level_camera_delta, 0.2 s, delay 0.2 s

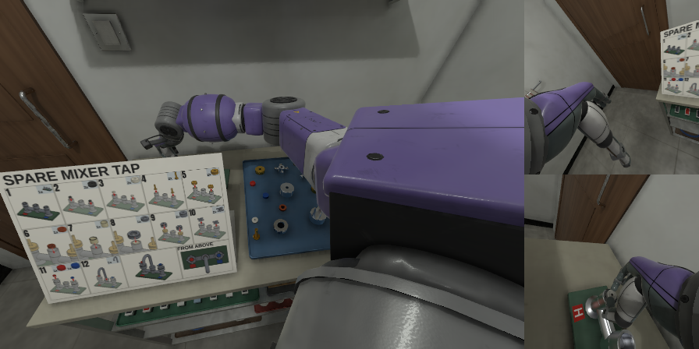R -323 399 489, 0 100 -1, -75 0 66, 6, tips 19 31 107, 19 61 108, 7 44 66, -10 42 58. L -423 164 -171, 0 100 0, 86 0 -51, 96, tips 15 12 123, 21 -106 124, 4 -106 125, -13 -107 122. Base. Head -60 43. Camera 483, 0 68 74, 100 0 0

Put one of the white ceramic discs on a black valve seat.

R501503500500500500503t500498500i500503500m500500500r500500500 L500500500 B500500500 E501500
